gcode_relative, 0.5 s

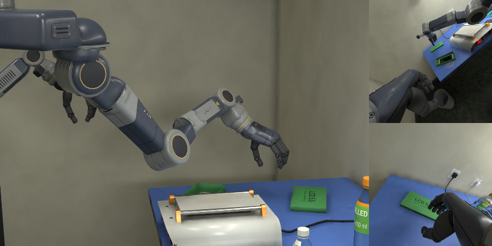R 675 -361 122, 25 -4 -97, 35 -93 13, 46, tips 15 16 124, 21 77 125, 4 77 125, -13 78 122, -28 80 109. L 410 156 240, 7 -8 -99, -63 77 -11, 24, tips 15 -27 124, 21 -66 125, 4 -66 125, -12 -66 121, -28 -69 109. Camera -873 -1229 611, 78 60 -21, 61 -80 -1

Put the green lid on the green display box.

T1 G91 G1 X54.9 Y-76.6 Z15.9 A4.8 B-4.6 C3.5 S45.9
T2 G91 G1 X0.0 Y-0.5 Z0.1 A0.0 B0.0 C0.0 S23.7
